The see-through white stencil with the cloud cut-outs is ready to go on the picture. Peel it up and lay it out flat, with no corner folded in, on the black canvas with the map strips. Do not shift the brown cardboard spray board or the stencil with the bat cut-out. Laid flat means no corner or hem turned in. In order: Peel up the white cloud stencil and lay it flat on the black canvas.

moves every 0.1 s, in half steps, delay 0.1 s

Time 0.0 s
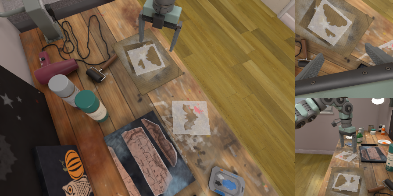C569 R510626353494600493595504468110e543563403

hold
R499506502502490501500
R495514504505476503500
R490524508509464508500
R486532510511454509500
R488536511511450509500
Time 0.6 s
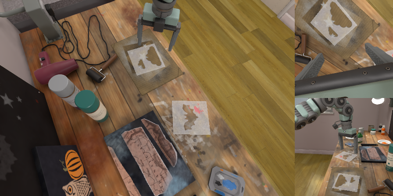C569 R508630354491600496599509488110e543565403

R486536510510448511500
R487534508511448512500
R486532510512448510500
R487528508512448510500
R487528508510448511500
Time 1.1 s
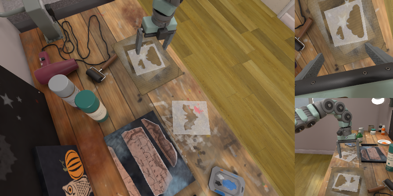C569 R505638356483599500593516532110e543570404

R488528507510448511500
R490528508511450509500
R491526506512450510500
R489526505511448512500
R489526505510448511500
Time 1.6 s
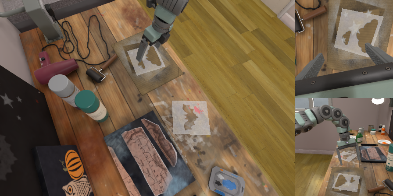C569 R502645358474597500566518573110e547576406

R488526507511448509500
R488528507512448510500e514518519
R488530507511448512500e519520522
R490534508511448509500e515524524
R488534507511448509500e512530525
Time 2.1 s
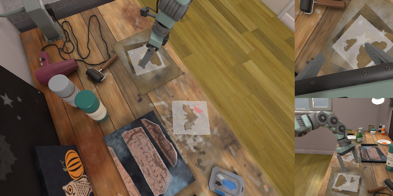C569 R499653360465594496523513596110e551582411

R485532505511448512500e512526525
R488536507511448512500
R490532508511454509500
R491524503507462507500
R493514503504474505500
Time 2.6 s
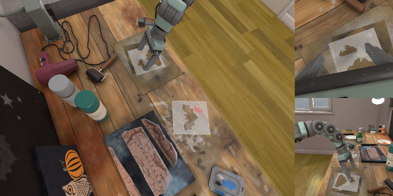C569 R495663362460591487472501596110e553589417

hold
R500502500
hold
hold
R500508500
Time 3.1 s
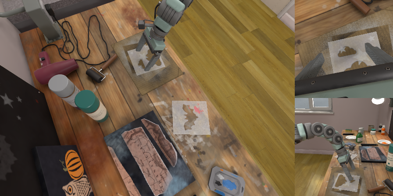C569 R495664362460591485465500594110e554591419

R500520500
R499530502
R499536502
R502534504
R503526502
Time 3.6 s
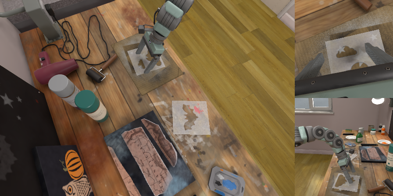C569 R495671362460590485465500594110e552594420

R502514501
hold
hold
R500502500502500501486
R500504500
hold
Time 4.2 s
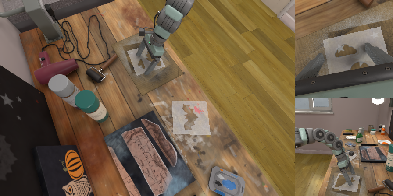C569 R495673362460590486465500594110e551595420

hold
hold
hold
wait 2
R496504509500500500490
R493504517500500500490
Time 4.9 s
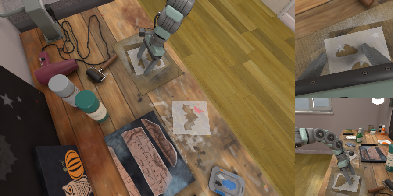C569 R495673362460590486465499594097e551595420

R493504522500502500490
R493504522
R493504517500500500490
R495504511500500500490
R499504504500500500490
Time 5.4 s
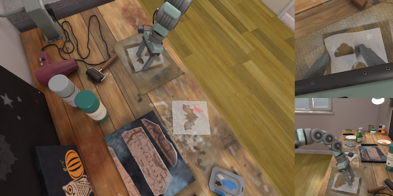C569 R494673366460590486465499594079e553596423

R499504502500500500490
R500504500500500500490
R500504500500500500490
R500504500500500500492
hold
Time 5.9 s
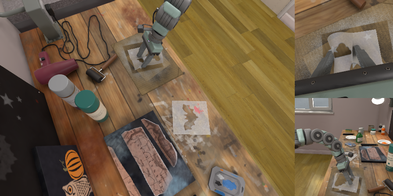C569 R493673367459590486465499594058e553596423

hold
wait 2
R499490502498500499494
R499476502
R498458496
R496446492
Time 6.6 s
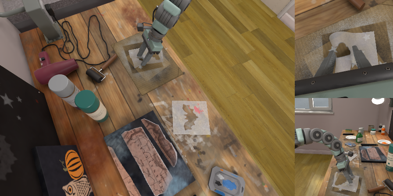C569 R493671367460590486465500594047e553595423

R496444488498500499500
R489444483498498499500
R478436471500496500500
R475432462502494501500
R475440457502494501500
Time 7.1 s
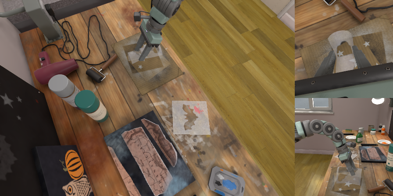C569 R491656363460590484464501593047e553587419

R476452460499494502500
R478462469
R486478481500498500500
R492490490
hold
